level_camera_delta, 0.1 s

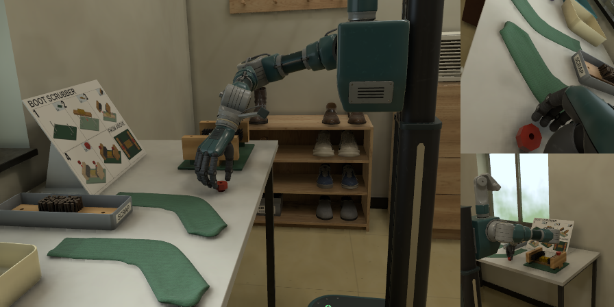R -44 386 1104, 1 100 0, -60 0 -80, 46, tips 15 16 124, 21 77 126, 4 77 126, -12 78 122, -28 80 110. Base. Camera 1176, -1 27 96, 100 5 0

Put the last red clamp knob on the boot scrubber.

R500506500500500500490t500505500i500494500m500495500r500495500l500497500 B500500500
